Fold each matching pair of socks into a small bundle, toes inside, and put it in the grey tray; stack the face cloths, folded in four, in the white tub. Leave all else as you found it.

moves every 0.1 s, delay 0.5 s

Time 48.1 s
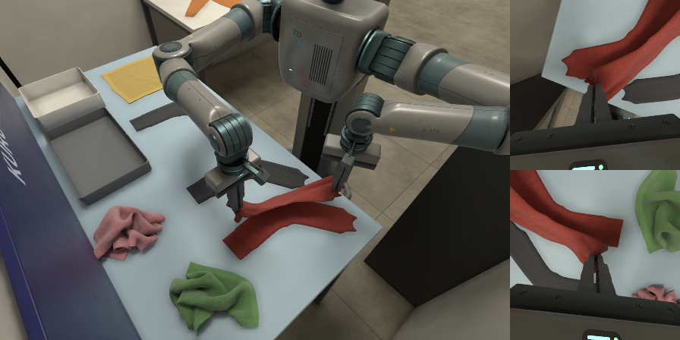C553 R489669347500600500425500434005e448607422 L559669364500600500404500528004e638584338

R502521490 L502521490e504519498
R502521492 L502521492e503520497
R502521494 L502521494e502518497
R502519495 L502519495
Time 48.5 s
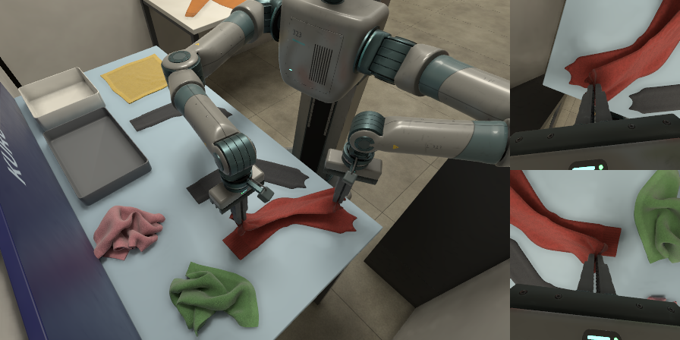C553 R491677341500600500425500434005e455613417 L561678358500600501404500528004e641590338

R501518496 L502518496
R500514497 L501514497
R501510499 L501510498
R501506500
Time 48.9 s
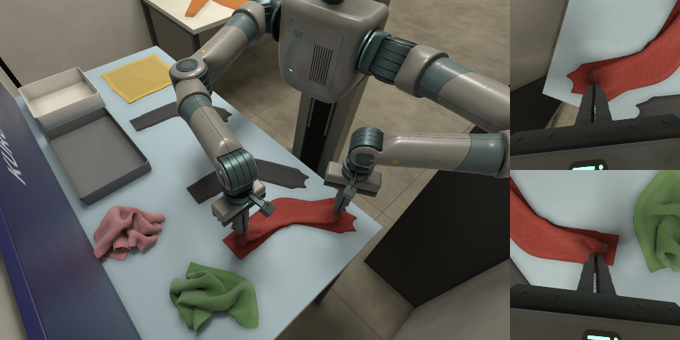C553 R492684337500600500425500434005e459616416 L562684354500600500404500528004e642596338

hold
hold
hold
hold
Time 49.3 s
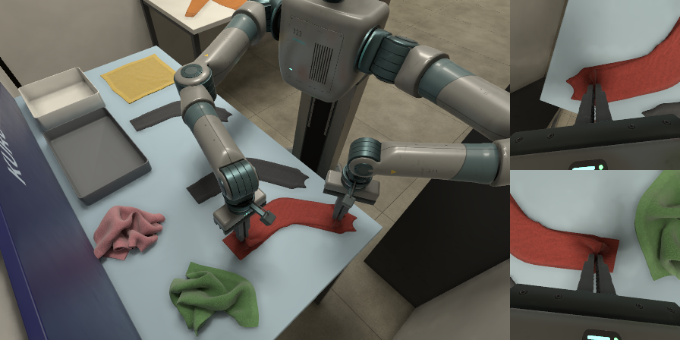C553 R492689336500600500425500434005e460619415 L562690353500600500404500528004e642598337

R499499500 L501500501500500500510
R497499499500500500512 L503500500500500500514
R496499498 L505499500
R495499498500500500511 L505499499500500500509
R495499498 L505499500
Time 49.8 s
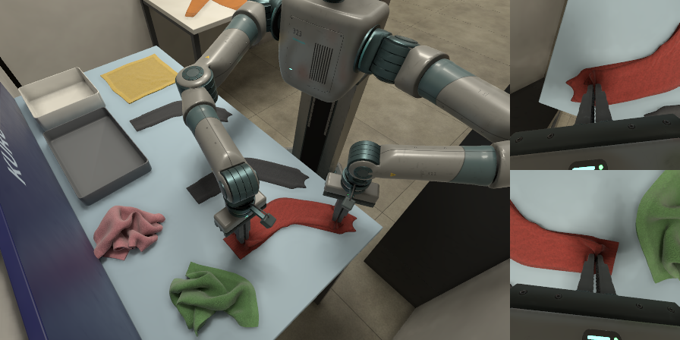C553 R492691335500600500425500434006e461620415 L563691352500600500404500528004e642599337

R495499498500500500509 L505499500500500500509
R495499497 L506499500
R496499497500500500508 L506499499499500500508
R496499497 L506499499
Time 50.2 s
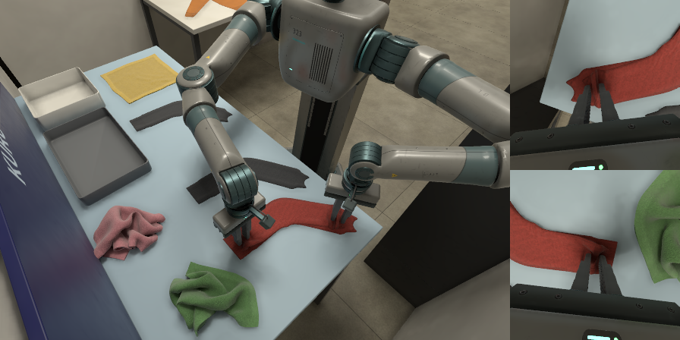C553 R492691334500600500425500434027e461620414 L564691352500600500404500528027e644599338

R496499498 L505499500
L504499500
R498498500 L503498501
R498494500 L503494501
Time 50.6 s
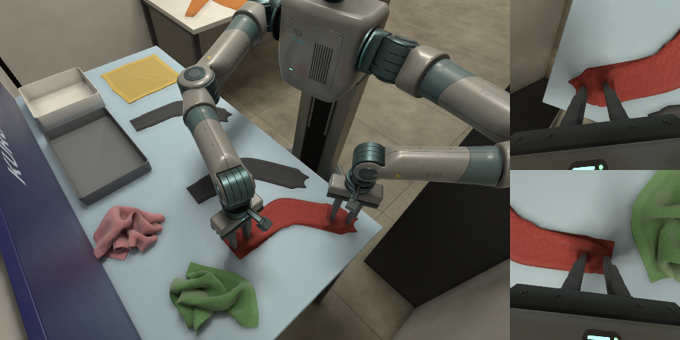C553 R490691333500600500425500434043e462620414 L565691351500600500404500528044e646600339

R498489499 L503490501
R497486499 L504486500
R497484499 L504484500
R496483499 L504483499
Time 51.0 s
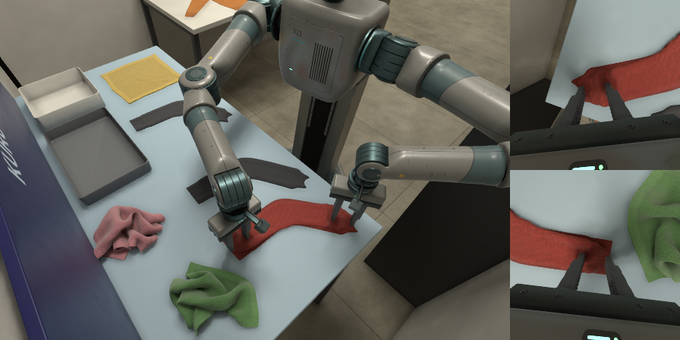C553 R489691332500600501425500434044e463620414 L567691351500600500404500528044e647600339

R496483498 L504483500
R496483498 L504483500
R497484498 L504484500
R498488499 L504488500
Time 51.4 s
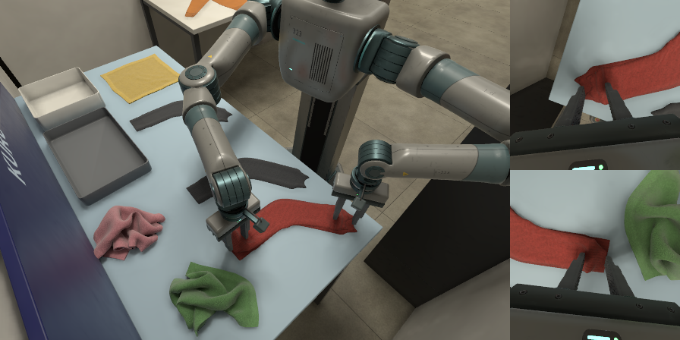C553 R488688332500600500425500434043e463619413 L568689351500600500404500528044e649600340

hold
R499496501 L501496501
hold
hold
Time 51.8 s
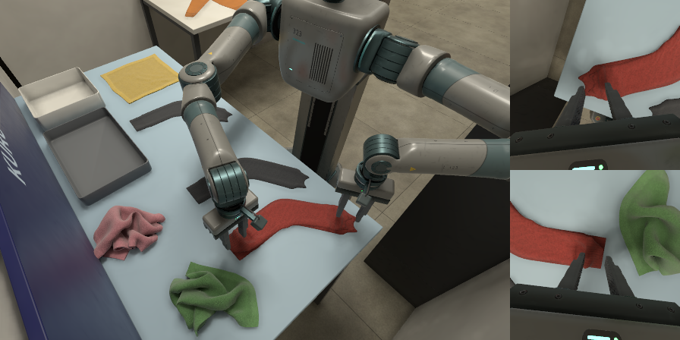C553 R487684331500600500425500434043e464616413 L569684350500600500404500528044e651599342

hold
R498495506499500500507 L497503502501500501500
R496491510498500499513e484496507 L495507502501500502500
R494486515497500498500e475493512 L492513503501500503500e496502498
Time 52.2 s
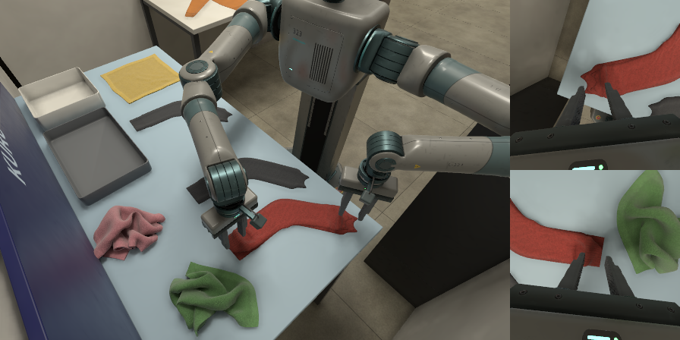C553 R487681330500600500425500434043e464614413 L570682350500600500404500528044e653598342

R493483518497500497507 L490516503501500503503
R493481521497500497500 L491517503501500503500
R492480523497500497506 L492517503500500503500
R492480525497500497500 L495516503
R492481526497500496507 L498514502
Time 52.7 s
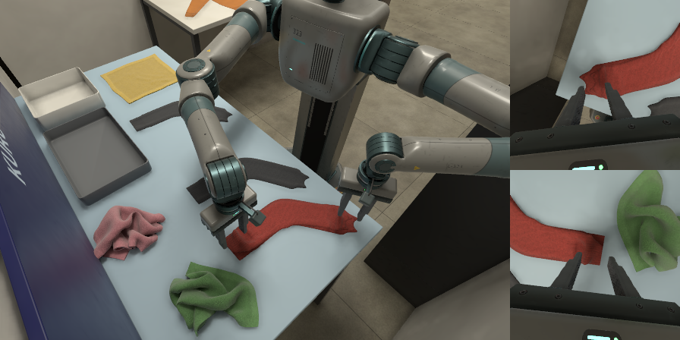C553 R486680332500600499425499434056e460613415 L569684350498600501404498528044e653599342

R492483528497500496500 L499511501
R492485530497500496506 L500508501
R492486533496500496500 L500505501500500500497
R492487536496500496506 L499502501500500500490
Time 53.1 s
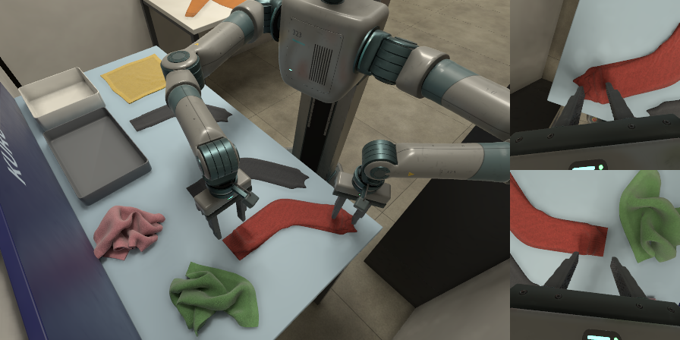C553 R484675337503600496425499434069e452611419 L566688351496600501404495528047e651600341

R492488539496499496500e463501534 L498502502500500500495
R492488542496500496506e464500536 L497502502500500500497
R493487544496500495500 L497502502
R493487546495500495506 L496502502500500501490
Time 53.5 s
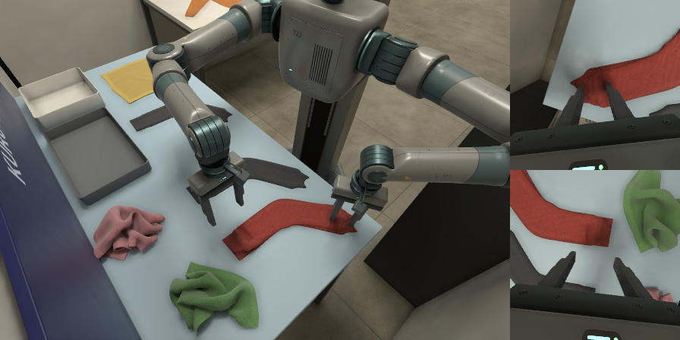C553 R481669347507599491425499434082e439610428 L566692351495600501404495528044e650601341

R494488547496500495500 L496502502
R494489547496500495506 L496501502500500500495
R495489546496499495500 L495501503500500500500
R494490545496499495506 L496501503500500500494
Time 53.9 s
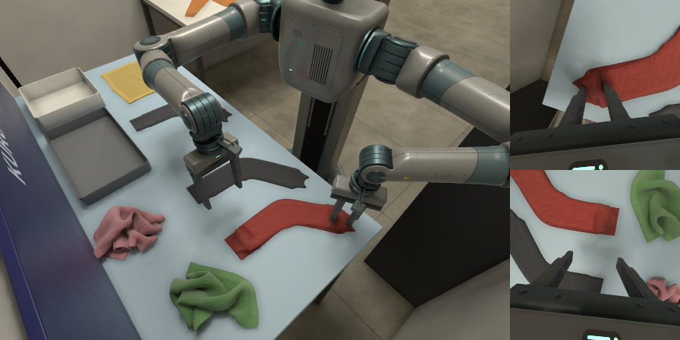C553 R479666357510599487425499434094e430611436 L565692351495600501404495528034e650601341

R495491543496500496500 L495501503
R495491541496500496506 L496501502500500500494
R496492537497500497500 L496501502
R496492533497500497506 L497501502500500500496
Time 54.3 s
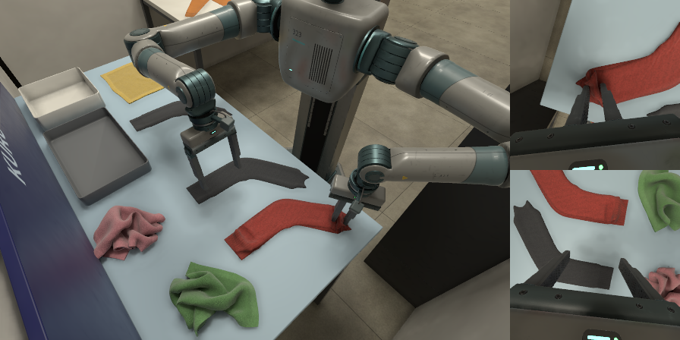C553 R477662372516597481425499434107e417612453 L564692351495600502404495528024e648601340

R497494528498500497500 L496501502
R498495523 L496501502
R498496516499500498500
L498501502
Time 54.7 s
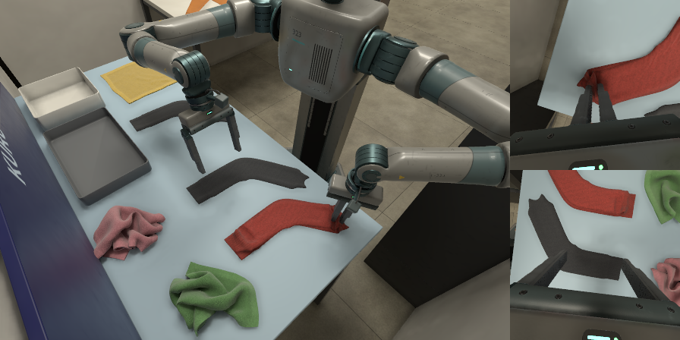C553 R476660383519595477425499434119e412613462 L563692352495600502404494528013e647601339

hold
hold
hold
hold
